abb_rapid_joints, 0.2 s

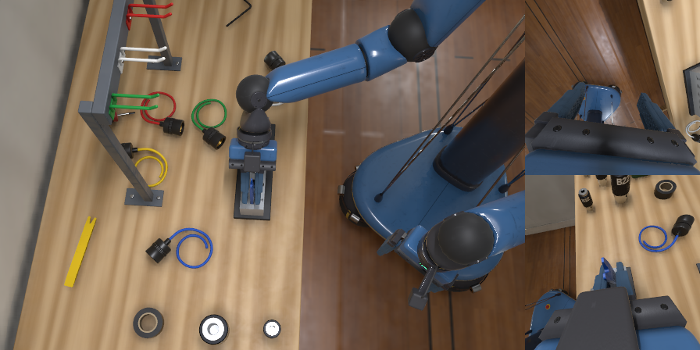R joints 34 14 72 43 -73 -77, 575 -371 939, 57 40 -71, 58 -82 0, 16. L joints -30 23 87 2 -103 -151, 520 -42 1023, 8 -8 -99, -2 -100 8, 94. Torso joints 831. Camera 814 -153 1964, -27 -21 -94, -62 78 0
T_ROB_R: MoveAbsJ [33.7,14.5,72.3,43.1,-73.0,-77.0], vmax, fine, tool0;
T_ROB_R: g_MoveTo 16.0;
T_ROB_L: MoveAbsJ [-29.6,22.7,86.7,1.8,-103.2,-151.1], vmax, fine, tool0;
T_ROB_L: g_MoveTo 94.0;
Set_torso [831.2];

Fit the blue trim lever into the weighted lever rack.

T_ROB_R: MoveAbsJ [33.9,13.7,79.9,42.0,-78.1,-72.5], vmax, fine, tool0;
T_ROB_R: g_MoveTo 35.2;
